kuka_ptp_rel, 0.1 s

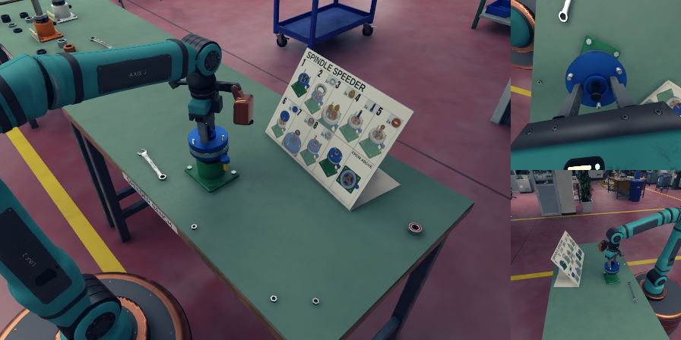R joints -14 -12 114 0 77 62, 515 113 152, 0 0 -100, 74 67 0, 51. Camera 118 -678 789, 43 61 -66, 82 -58 -1

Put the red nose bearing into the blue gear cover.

PTP_REL {A1 -0.01, A2 -0.13, A3 -0.73, A4 0.00, A5 0.85, A6 0.01}
GRIP(58.4)
